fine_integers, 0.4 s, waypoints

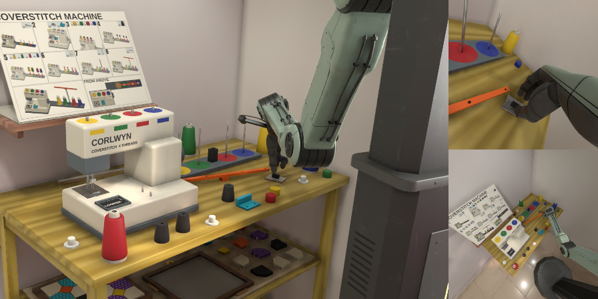R 681 -277 53, 4 -6 -100, 55 -83 7, 25, tips 19 34 149, 31 78 150, 8 78 150, -14 48 80. Base. Camera -618 661 615, 83 -47 -31, -48 -88 6
68137,-27705,5326,29445,8779,334,2527,1927,3355,14900,3051,7816,14991,787,7768,14966,-1352,4843,7969,0,0,0

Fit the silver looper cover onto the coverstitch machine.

68766,-27739,4156,29434,8816,335,2539,1922,3316,14863,3050,7836,14996,785,7711,14940,-1353,4797,7997,1,0,0
